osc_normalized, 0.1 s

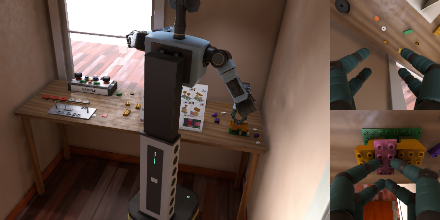R 286 -340 893, -17 -8 -98, 31 -95 2, 14, tips 18 -14 130, 19 16 131, -19 5 127, -19 -5 128. L 447 201 1123, 0 0 -100, -79 61 0, 47, tips 19 31 131, 19 -32 131, -19 -31 131, -19 31 131. Base. Camera -1383 -671 1904, 77 39 -50, 48 -88 5

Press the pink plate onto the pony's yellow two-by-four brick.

[0.000, 0.001, 0.005, 0.000, 0.000, 0.000, 1.00, 0.000, -0.025, 0.019, 0.000, 0.019, 0.031, 0.000, 0.024, 0.031, 0.000, -0.024, 0.024, 0.000, 0.000, 0.000, 0.000, 0.000, 0.000, 0.15, 0.000, 0.000, 0.000, 0.000, 0.000, 0.000, 0.000, 0.000, 0.000, 0.000, 0.000, 0.000, 0.000, 0.000, 0.000]
